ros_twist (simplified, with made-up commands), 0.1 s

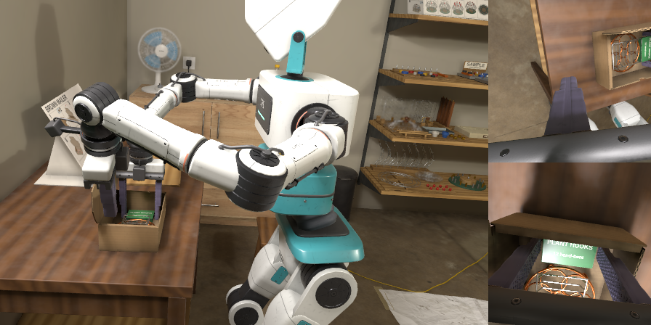R 465 -45 18, 0 0 -100, -100 5 0, 82. L 501 274 187, -2 -34 -94, -5 -94 34, 0. Base. Camera 371 1118 604, -16 -93 -33, -99 14 9

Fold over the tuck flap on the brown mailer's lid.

right_twist: {linear: {x: 0.001, y: 0.002, z: 0.051}, angular: {x: 0.00, y: 0.00, z: 0.00}}
right_gripper: {position: 0.089}
left_twist: {linear: {x: 0.008, y: -0.068, z: 0.069}, angular: {x: 0.14, y: -0.19, z: 0.04}}
left_gripper: {position: 0.000}
cmd_vel: {linear: {x: 0.000, y: 0.000}, angular: {z: 0.00}}
